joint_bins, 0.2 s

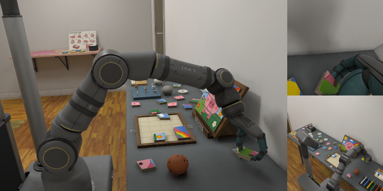R joints -2 29 5 79 -42 62 84, 584 -44 47, 1 0 -100, 48 -88 0, 34, tips 13 15 105, 20 61 105, 6 60 105. Torso joints 350. Base. Camera 262 -549 420, 6 94 -33, 100 -8 -5

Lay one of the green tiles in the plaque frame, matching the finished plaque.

119 114 139 148 125 144 159 60 129 130 127 128 128 128 128 128 128 128 128 128 128
